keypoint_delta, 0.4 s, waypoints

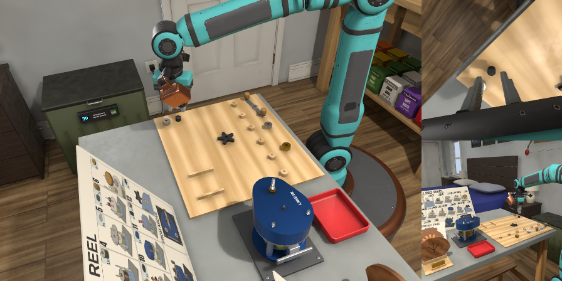R -134 600 839, 0 100 0, 98 0 -18, 32. Camera 1510, -3 66 75, 100 4 0

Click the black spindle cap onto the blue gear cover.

R500537500
